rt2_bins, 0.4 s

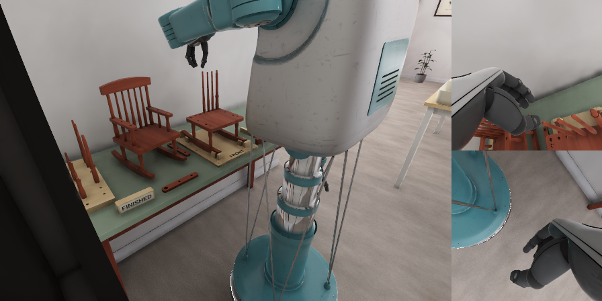R 36 -299 542, -66 -6 -75, 74 7 -67, 24, tips 15 19 124, 16 74 126, 6 43 74. L 559 -11 1077, 0 0 -100, -94 -34 0, 23, tips 15 -28 124, 24 -66 125, 7 -66 125. Base. Camera -310 647 1260, 63 -60 -49, -69 -73 0

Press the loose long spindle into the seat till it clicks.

0 128 128 128 128 128 128 190 128 128 128 128 128 128 128 128 128 128 128 117 128 128 128 192 128 128 128 128 128 128 128 128 128 128 128 128
